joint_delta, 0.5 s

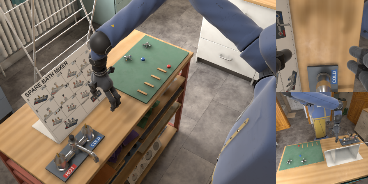R joints 114 19 -116 101 -68 20 1, 752 -13 143, -2 1 -100, -98 18 2, 108, tips 0 -69 177, 15 61 178, -15 61 178. Torso joints 689. Base. Camera 176 694 1192, 33 -59 -74, -88 -48 -1

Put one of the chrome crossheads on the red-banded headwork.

R519613445524501485375462t500517500i500476486m500477488 B500500500
